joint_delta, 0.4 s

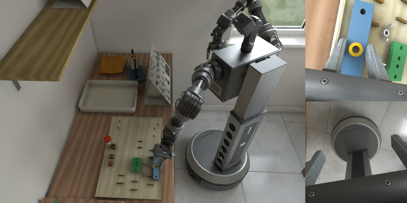R joints 123 11 -110 129 -60 17 -153, 377 -87 994, 0 0 -100, 0 -100 0, 110. L joints 60 137 -138 121 -12 -45 30, -144 687 834, -25 56 -79, 47 78 41, 33. Torso joints 699. Base. Camera -714 983 2063, 61 -30 -73, -46 -89 -2

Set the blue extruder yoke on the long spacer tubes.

R500502499500500499499500 L450504550526478513521493 B500500500
